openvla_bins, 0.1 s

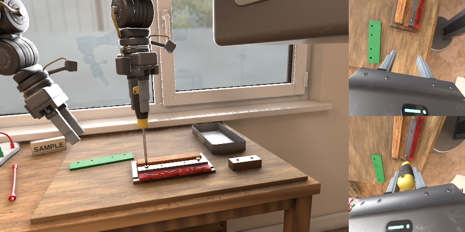R -81 -24 595, 5 97 23, 60 16 -79, 33. L -229 42 585, 52 81 29, 20 21 -96, 56. Camera 1048, -5 -97 -23

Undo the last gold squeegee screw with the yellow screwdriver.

128 128 127 126 97 121 3 128 128 128 128 128 128 129
